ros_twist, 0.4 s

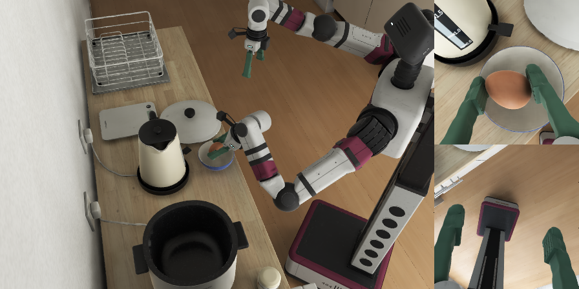R 526 37 255, 0 0 -100, 0 -100 0, 100. L 520 322 95, 62 14 -77, 22 -98 0, 49. Camera 76 1122 1126, 32 -59 -74, -87 -49 1

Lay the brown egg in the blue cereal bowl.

right_twist: {linear: {x: 0.000, y: 0.000, z: 0.000}, angular: {x: 0.00, y: 0.00, z: 0.00}}
right_gripper: {position: 0.100}
left_twist: {linear: {x: 0.000, y: -0.018, z: -0.066}, angular: {x: 0.00, y: 0.00, z: 0.00}}
left_gripper: {position: 0.044}
